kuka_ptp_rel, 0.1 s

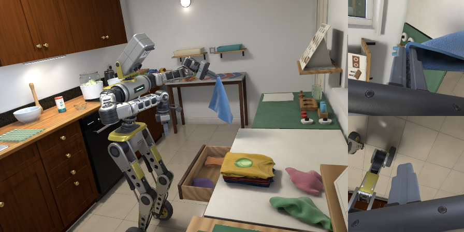R joints 86 54 -85 118 91 -93 29, 377 -199 978, -3 0 -100, 58 -82 -2, 0. L joints 89 54 -66 119 44 -83 -27, 545 222 1190, 88 5 -47, -47 -2 -88, 3. Torso joints 430. Base. Camera 1071 -1331 1501, -46 83 -31, 89 44 -14

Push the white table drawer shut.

R: PTP_REL {A1 -0.04, A2 0.14, A3 0.01, A4 -0.01, A5 -0.01, A6 0.06, A7 -0.15}
L: PTP_REL {A1 0.09, A2 -0.38, A3 -0.07, A4 -0.17, A5 -0.11, A6 -0.20, A7 0.05}
L: GRIP(0.8)
SET_base({forward -1.6, left 0.1, turn_left 1.32})
